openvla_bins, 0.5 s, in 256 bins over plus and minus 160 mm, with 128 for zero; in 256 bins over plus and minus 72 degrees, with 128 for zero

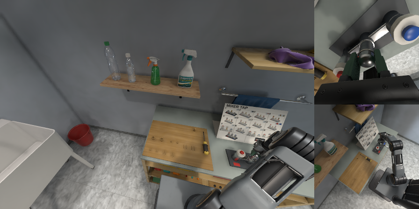R 644 324 675, -1 74 68, 76 45 -48, 33. Base. Camera 808, 0 -74 -68

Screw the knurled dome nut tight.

128 128 128 128 154 152 62 128 128 128
